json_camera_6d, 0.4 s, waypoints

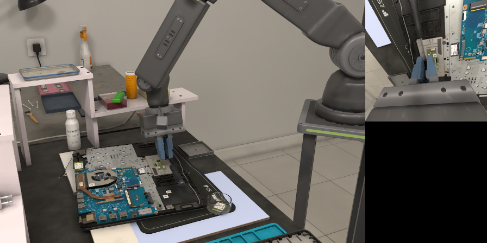R -44 77 965, 11 98 18, -95 16 -25, 8. Camera 477, 0 -93 -36
{"arm": {"position": [-0.044, 0.077, 0.965], "rotation": [0.276, 0.146, -0.950, -0.954, 0.158, -0.253], "gripper": 0.008}}

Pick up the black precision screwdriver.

{"arm": {"position": [-0.046, 0.090, 0.969], "rotation": [0.277, 0.145, -0.950, -0.954, 0.156, -0.254], "gripper": 0.000}}
